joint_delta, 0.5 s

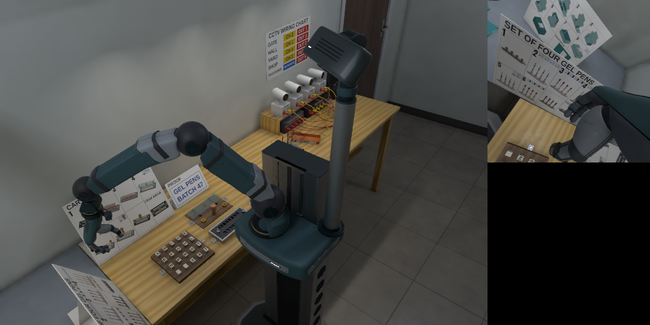R joints 40 31 86 57 -26, 463 -343 348, -52 9 -85, 82 -23 -52, 49, tips 15 14 124, 21 79 126, 4 79 125. Torso joints 740. Base. Camera 716 570 1243, -56 -58 -59, -68 73 -6

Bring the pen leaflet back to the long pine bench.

R500499502499500500t500500500i500500500m500500500 B527500499
